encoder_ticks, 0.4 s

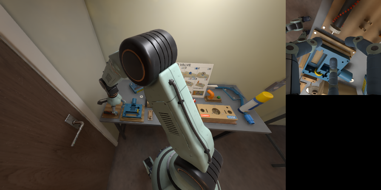R joints -20 29 103 0 43 52, 445 180 86, -4 3 -100, 85 -52 -5, 50, tips 0 -33 147, 29 17 147, -29 17 147. Torso joints 285. Base. Camera 40 176 690, 56 -28 -78, -45 -89 0
1818,2379,3217,2046,2534,2635,50,0,-33,147,29,17,147,-29,17,147,285,0,0,2048

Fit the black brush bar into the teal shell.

1786,2408,3197,1997,2507,2692,51,0,-33,147,29,17,147,-29,17,146,285,0,0,2048
